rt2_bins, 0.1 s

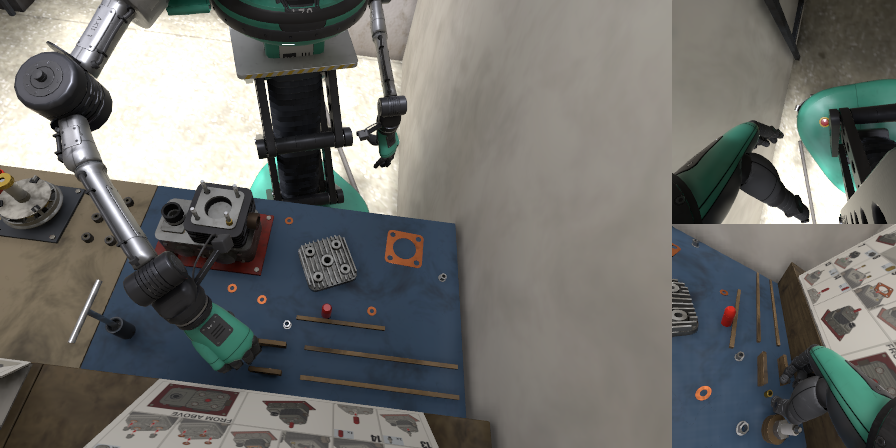R 625 -212 834, 0 0 -100, 77 64 0, 11, tips 15 29 124, 15 65 125, 6 44 74, -10 40 66, -22 39 59. L 73 212 636, -60 -27 -76, -63 -43 65, 96, tips 15 12 123, 21 -106 124, 4 -106 125, -13 -107 122, -28 -104 102. Base. Camera 779 -118 1522, -46 16 -87, 23 97 6

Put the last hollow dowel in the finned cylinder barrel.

0 128 128 123 128 128 128 226 128 128 128 128 128 128 128 128 128 128 128 128 128 128 128 128 128 128 128 128 128 0 128 128 128 128 128 128 128 128 128 128 128 128 128 128 128 128 128 128
